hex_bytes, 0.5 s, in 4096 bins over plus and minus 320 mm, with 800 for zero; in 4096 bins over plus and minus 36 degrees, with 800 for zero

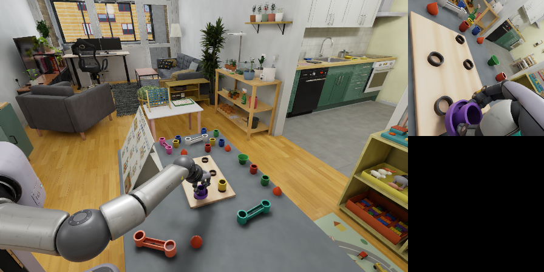R -15 551 557, 0 100 0, 60 0 80, 27, tips 13 19 104, 20 57 105, 5 58 105, -8 34 49. Base. Camera 636, 0 49 87, 100 0 0

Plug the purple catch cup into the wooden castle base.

A0797E7D87E580449FD978008008008008008008008008008008067F6800800800
